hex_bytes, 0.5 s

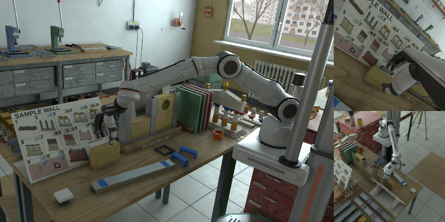R -226 615 1173, 0 100 0, -71 0 70, 62, tips 21 25 176, 34 108 178, 9 108 178, -14 57 94, -30 55 85. Base. Camera 759, 3 36 93, 100 -9 0

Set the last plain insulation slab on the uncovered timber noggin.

8078118FB8008008008BD800800800800800800800800800800800800800800800800800800
